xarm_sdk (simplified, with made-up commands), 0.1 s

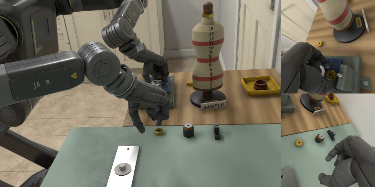R 473 -325 103, 0 0 -100, 82 57 0, 17, tips 15 24 124, 15 70 126, 7 43 74, -10 41 66, -22 39 60. L 468 -45 62, 0 -1 -100, -81 -59 1, 14, tips 15 -26 124, 15 -67 125, 6 -44 71, -10 -40 63, -22 -40 56. Base. Camera 559 -919 518, -15 86 -48, 99 11 -10
right.set_servo_cartesian([473.1, -324.9, 103.2, 180.0, -0.2, 125.0])
right.set_gripper_position(152)
right.move_thumb(14.8, 24.2, 124.4)
right.move_index(14.9, 69.5, 125.6)
right.move_middle(6.5, 43.3, 73.6)
right.move_ring(-9.7, 40.7, 65.6)
right.move_little(-21.5, 39.3, 59.6)
left.set_servo_cartesian([467.8, -44.8, 61.6, 179.6, -0.4, -54.0])
left.set_gripper_position(123)
left.move_thumb(15.2, -26.4, 124.5)
left.move_index(15.4, -67.0, 125.2)
left.move_middle(6.3, -43.6, 71.2)
left.move_ring(-9.7, -40.0, 63.1)
left.move_little(-21.5, -40.0, 55.7)
base.move(0.0, 0.0, 0.0)

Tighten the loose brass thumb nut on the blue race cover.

right.set_servo_cartesian([473.1, -324.8, 102.7, 180.0, -0.3, 125.0])
right.move_thumb(15.0, 24.3, 124.5)
right.move_index(14.7, 69.4, 125.6)
right.move_middle(6.5, 43.4, 73.9)
right.move_ring(-9.7, 40.7, 65.3)
right.move_little(-21.4, 39.4, 59.6)
left.set_servo_cartesian([466.6, -45.0, 60.9, 180.2, 0.2, -39.7])
left.set_gripper_position(95)
left.move_thumb(15.2, -27.2, 124.5)
left.move_index(15.3, -63.0, 125.2)
left.move_middle(6.3, -43.7, 74.4)
left.move_ring(-9.7, -39.7, 66.5)
left.move_little(-21.1, -38.9, 59.6)
